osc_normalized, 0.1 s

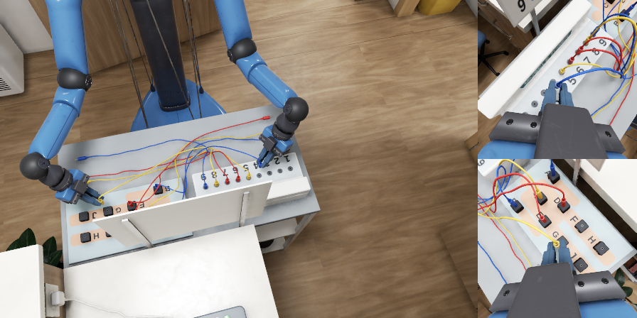R 629 -293 107, 28 46 -84, 87 -49 2, 11. L 626 255 128, 30 -46 -84, -86 -51 -3, 11. Base. Camera 1074 27 1248, -39 12 -91, 24 97 3

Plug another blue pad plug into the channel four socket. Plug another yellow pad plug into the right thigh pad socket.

[0.015, -0.001, -0.033, 0.011, 0.006, 0.003, 1.00, 0.017, -0.002, -0.036, -0.010, 0.006, -0.008, 1.00, 0.000, 0.000, 0.000]
